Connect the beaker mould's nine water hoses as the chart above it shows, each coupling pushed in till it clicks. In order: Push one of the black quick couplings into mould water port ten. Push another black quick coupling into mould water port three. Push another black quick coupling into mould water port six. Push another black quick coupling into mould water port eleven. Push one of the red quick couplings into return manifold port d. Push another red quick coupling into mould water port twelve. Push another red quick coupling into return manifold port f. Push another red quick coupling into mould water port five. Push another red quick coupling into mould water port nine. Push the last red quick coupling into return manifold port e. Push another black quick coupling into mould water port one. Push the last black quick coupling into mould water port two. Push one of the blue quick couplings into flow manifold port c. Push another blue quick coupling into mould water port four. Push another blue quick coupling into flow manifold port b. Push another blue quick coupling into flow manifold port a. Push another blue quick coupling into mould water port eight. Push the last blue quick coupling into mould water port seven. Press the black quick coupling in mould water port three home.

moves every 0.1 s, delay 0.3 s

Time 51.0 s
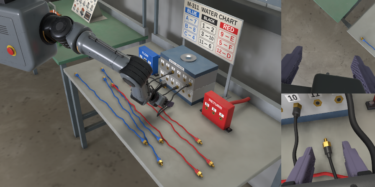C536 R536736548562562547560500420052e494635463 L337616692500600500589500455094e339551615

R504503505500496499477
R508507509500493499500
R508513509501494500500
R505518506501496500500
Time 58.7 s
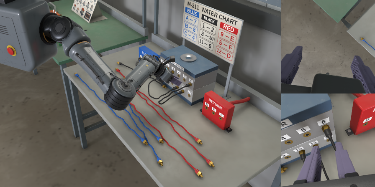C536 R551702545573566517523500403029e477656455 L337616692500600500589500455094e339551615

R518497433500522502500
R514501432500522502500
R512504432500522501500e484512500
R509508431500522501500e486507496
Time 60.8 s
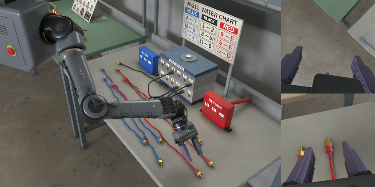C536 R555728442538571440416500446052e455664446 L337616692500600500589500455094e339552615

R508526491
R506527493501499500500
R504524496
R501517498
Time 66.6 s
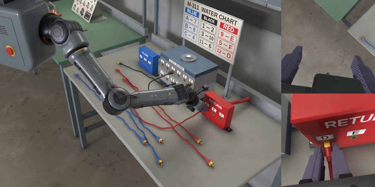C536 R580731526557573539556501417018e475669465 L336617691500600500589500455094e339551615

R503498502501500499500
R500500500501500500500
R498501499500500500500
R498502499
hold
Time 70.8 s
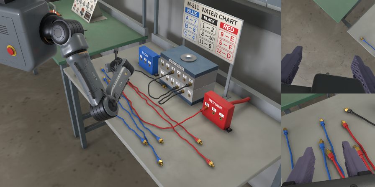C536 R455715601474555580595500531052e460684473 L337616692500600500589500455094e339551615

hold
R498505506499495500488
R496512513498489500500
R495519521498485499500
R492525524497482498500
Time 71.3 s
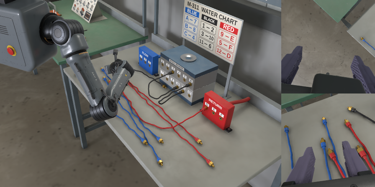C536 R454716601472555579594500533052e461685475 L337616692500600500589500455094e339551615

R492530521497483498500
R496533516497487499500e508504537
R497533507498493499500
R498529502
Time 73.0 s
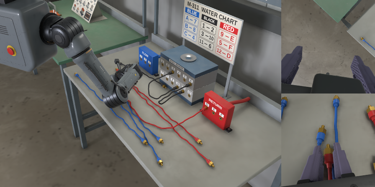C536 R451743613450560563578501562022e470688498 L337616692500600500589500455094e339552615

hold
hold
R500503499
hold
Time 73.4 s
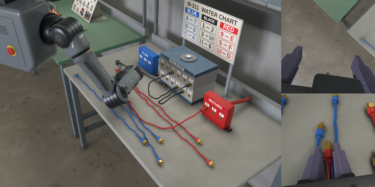C536 R452743612450559563578500562019e470688498 L337616692500600500589500455094e339551615

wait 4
R500500500500500500500
hold
hold
hold
R500500500500500500510
R500500500500500500507
hold
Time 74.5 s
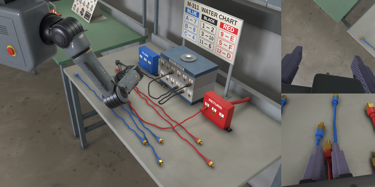C536 R452743612450559563578500562018e470688498 L337616692500600500589500455094e339552615

hold
R500502500
R500505499
R500506499499500499500
R500506499499500499475
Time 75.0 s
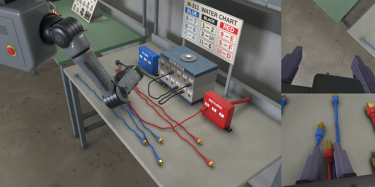C536 R452743612450559563578500562025e470688498 L337616692500600500589500455094e339551615

hold
hold
hold
R499500499500500500500
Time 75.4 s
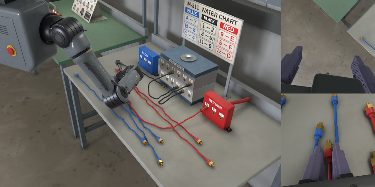C536 R453743613450559564578499562018e470688498 L337616692500600500589500455094e339551615

hold
hold
hold
R500501500500500500522
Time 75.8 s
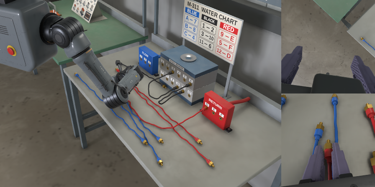C536 R452743612450559564578499562018e470688497 L337616692500600500589500455094e339552615

hold
hold
hold
hold
hold
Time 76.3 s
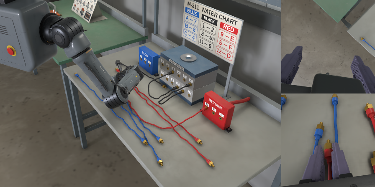C536 R452743612450559564578499562028e470688497 L337616692500600500589500455094e339551615

hold
R501496499498500500500
R501488496
R505476489498500500500
R510466479498501500512
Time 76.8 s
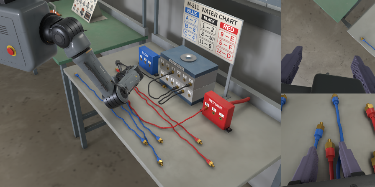C536 R452743612450559564578499562040e470687497 L337616692500600500589500455094e339552615

R511468478
R508480484499500500500e506492486
R503490492
hold
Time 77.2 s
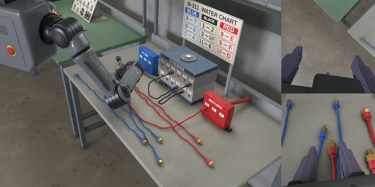C536 R455731606451561562579501561040e475682490 L337616692500600500589500455094e339551615

hold
R501500500
hold
hold
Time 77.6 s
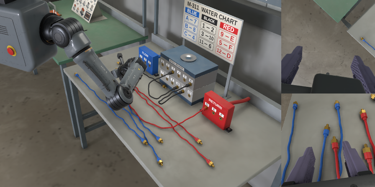C536 R457728603451561562579501561052e475681488 L337616692500600500589500455094e339552615

R499500502500499500500
R494500508501494501500
R488502515503488502500
R482509522504484503500
R479517524503482503500e512497548
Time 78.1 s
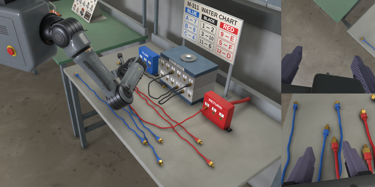C536 R456728604448561560576501565052e476682491 L337616692500600500589500455094e339552615

R486525516502488502500e514491535
R498529505e510491515
R501525497e505495505
R500515498500500499470e503498502
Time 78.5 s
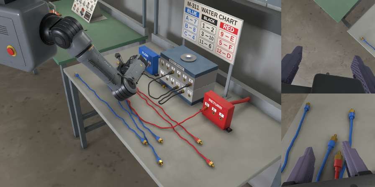C536 R448734613433555550560500580052e481680508 L337616692500600500589500455094e339552615

R500506501
hold
hold
R500501499
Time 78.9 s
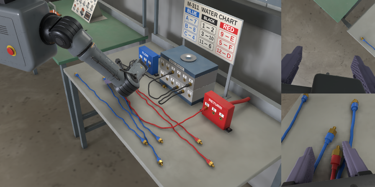C536 R448742613433556549559500580052e482679509 L337616692500600500589500455094e339552615

hold
R500500500
hold
hold
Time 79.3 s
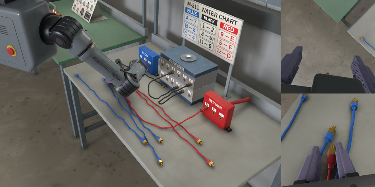C536 R449742613433556549560500580022e482679509 L337616692500600500589500455094e339552615

R503503498
R506505495e505495498
R505505496e507494499
R503503499500500500478e505496500
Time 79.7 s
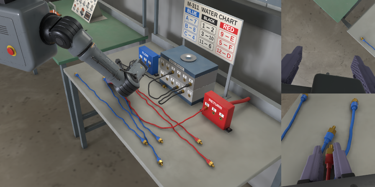C536 R449742612433556549560500580022e482679509 L337616692500600500589500455094e339552615

Re502498500
hold
hold
hold
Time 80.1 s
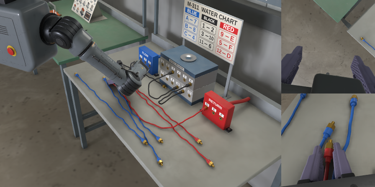C536 R450744611433556550560500580020e485677509 L337616692500600500589500455094e339552615

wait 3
R502491498
R506479497500501500500
R520464494500507500500
R533455493500513500500
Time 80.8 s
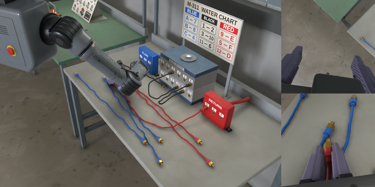C536 R450743611433556550560500580018e485677508 L337616692500600500589500455094e339552615

R540455495500522500500
R543458500501529501500e499486454
R543463501501533501500e494490457
R545469499501534501500e492492462
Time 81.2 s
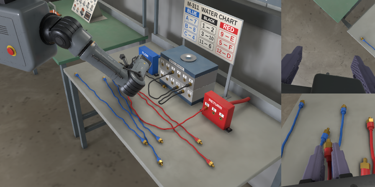C536 R461727609442556559571500571018e490669494 L337616692500600500589500455094e339552615

R550473494502534500500e490492465
R555477488501534500500e488493468
R558482480501533500500e487494471
R560486474501530499500e486495473
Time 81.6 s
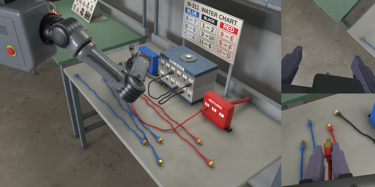C536 R481711608476555580596500528018e487665477 L337616692500600500589500455094e339551615

R559490468500527499500e486496476
R558493465500524500500e486498479
R557496463500522500500
R556497461500520499500
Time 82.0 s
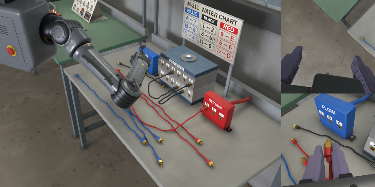C536 R506703599516554583598500482018e481662465 L337616692500600500589500455094e339551615

R554498459500519499500
R552499458500518500500
R550500455500517500500
R546499453500517499500
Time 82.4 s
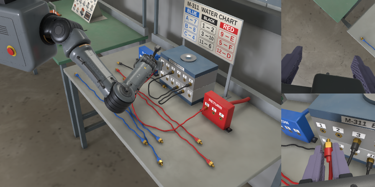C536 R531701582541553574587500452018e476661458 L337616692500600500589500455094e339552615

R539499448500517499500
R529502445500515500500
R512517451500511500500e471508487
R498535463500507499500e469513491
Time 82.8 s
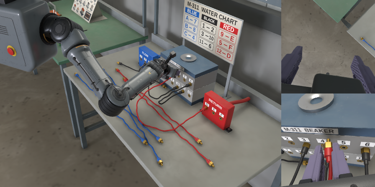C536 R552700562559552561572500430018e470661453 L337616692500600500589500455094e339552615

R495550482e480517501
R500557498500501500500
R502549513
R499537521
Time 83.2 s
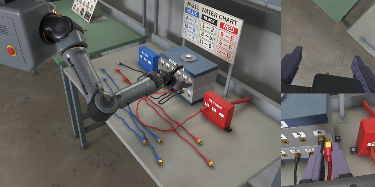C536 R556711543568552552561500421018e459666449 L337616692500600500589500455094e339552615

R499521520
R502508515
R503501508
hold
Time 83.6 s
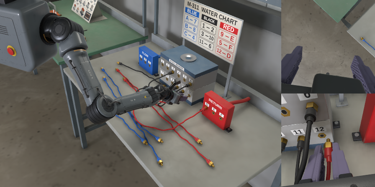C536 R556730549568552552561500420018e461673458 L337616692500600500589500455094e339552615

hold
R504499504500501500500
R507498506
R509498507500501500500
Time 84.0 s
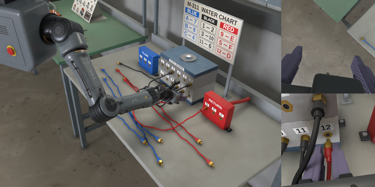C536 R557731551568552552561500421018e462674459 L337616692500600500589500455094e339552615

R511499507
R511498506501501499500
R511495507
R514494508501500498500
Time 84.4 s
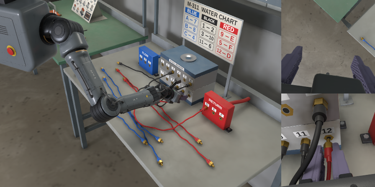C536 R559731553568552551560500420018e464675462 L337616692500600500589500455094e339552615

R515492509502500498500
R517491510e504505510
R519490511502501497500e504505511
hold
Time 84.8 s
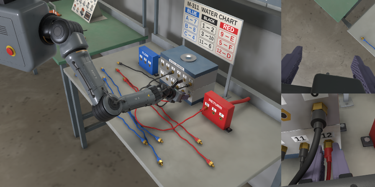C536 R561731554568552551560500420018e466675463 L337617691500600500589500455094e339552615

R515490509
R515490509503500497500
hold
hold
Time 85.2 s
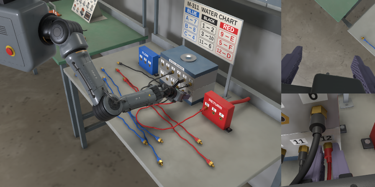C536 R562731555569552550559500420018e466676465 L336617691500600500589500455094e339551615

hold
R509494506501500498500
R504497503501500499500
R501499502500500499500
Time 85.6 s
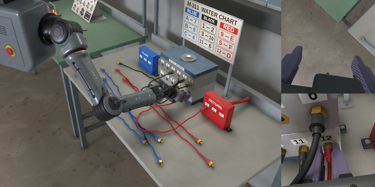C536 R562731555568552551559500420018e466676465 L336617691500600500589500455094e339551615

R499500501500500500500
R499500501
hold
hold
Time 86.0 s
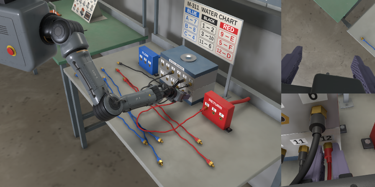C536 R562731555569552550559500419018e465676464 L337616692500600500589500455094e339551615

R499500500500500500511
hold
hold
hold
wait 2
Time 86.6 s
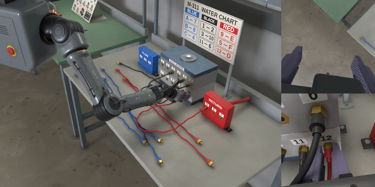C536 R562731555569552551559500419020e465676464 L337616692500600500589500455094e339552615

R495498498
R488492492
R477484483
R465474474e472484465
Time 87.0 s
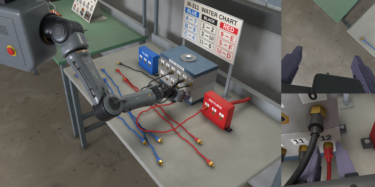C536 R561730554569552551559500420029e465675463 L337616692500600500589500455094e339552615

R458467468500501500500e464479460
R457464466500502500500e460476462
R469459468499509501500e458489476
R489454470498521503500e468506495
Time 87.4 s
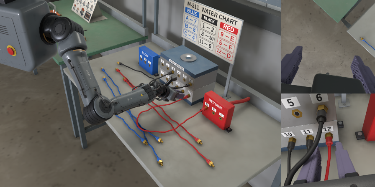C536 R547720544569552550559500419029e453668449 L337616692500600500589500455094e339551615

R507458469498530504523e488514507
R520468464499534504500e505517515
R527481459499535505500e514520521
R528490456499536505500e520519524
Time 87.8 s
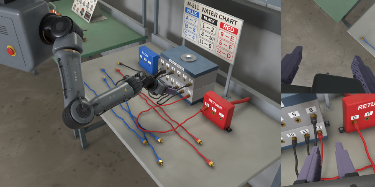C536 R540702530578556529535500406029e441668444 L337616692500600500589500455094e339552615

R528499455500537505500e527511521
R527509455501536506500e534502516
R525519457501536505500
R522530460501536504500
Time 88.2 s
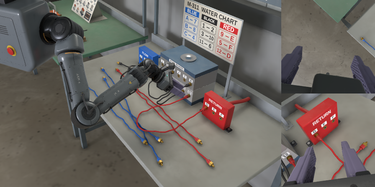C536 R551697511577562486482500402052e448675453 L337616692500600500589500455094e339552615

R516544467503535505500
R511556475503532504500
R507552483502525503500
R503536490501516501500
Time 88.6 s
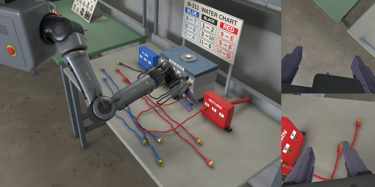C536 R561710494555568452435500424052e462674460 L337616692500600500589500455094e339551615

R500521497501508501500
hold
R500502500
hold
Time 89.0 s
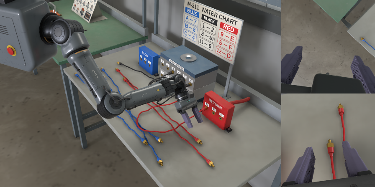C536 R562726489539571441417499444052e469676468 L337616692500600500589500455094e339551615

hold
R502507498500500500477
R505514494
R507521491
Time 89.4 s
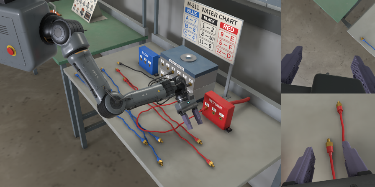C536 R562727489539571441417499445052e468677468 L337616692500600500589500455094e339551615

R508527490501500499500e501504507
R506528492
R503525495
R502518498500500500500
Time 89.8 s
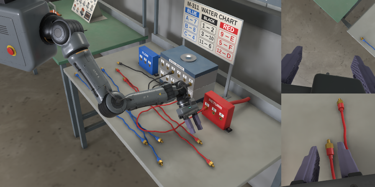C536 R566736485539571441417500445029e469677470 L337616692500600500589500455094e339551615

R501511499
R500505500
hold
hold
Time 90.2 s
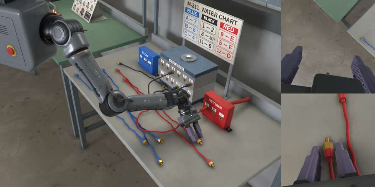C536 R567744484539571441416500445029e470678473 L337616692500600500589500455094e339551615

R500500500500500500471
hold
hold
hold
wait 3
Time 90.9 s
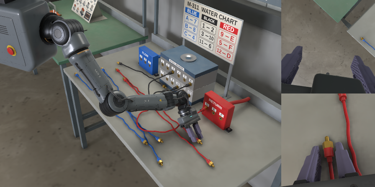C536 R566745484539571441417500445026e470678473 L337616692500600500589500455094e339551615

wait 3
R500489500
R502476501500499500500
R507462503500492500500
R511454506500484500500
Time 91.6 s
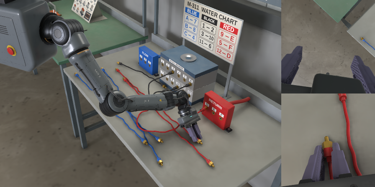C536 R566744484539571441417500445018e470678472 L337616692500600500589500455094e339551615

R512466507500476500500
R513483508500469500500
R513492510500466500500
R514494511500465499500e483502489
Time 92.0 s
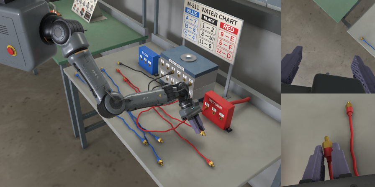C536 R570727486548571449427500431018e466676465 L337616692500600500589500455094e339551615

R515495512501465499500
R514496512501465500500
R512497511500465500500
R511497511500465500500
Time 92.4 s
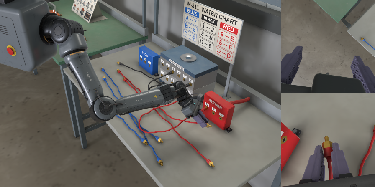C536 R576724490567571479470500405018e459677460 L337616692500600500589500455094e339551615

R510499511501465501500e517481492
R509503512501467501500
R512516514501474500500
R517526514500483500500
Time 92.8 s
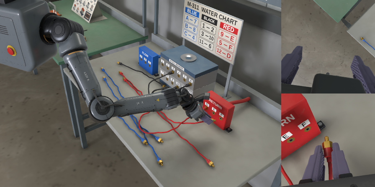C536 R581722495569571515522499403018e463670455 L337616692500600500589500455094e339551615

R516521512500492500500
R513510509
R506504503
R502501500500500500500
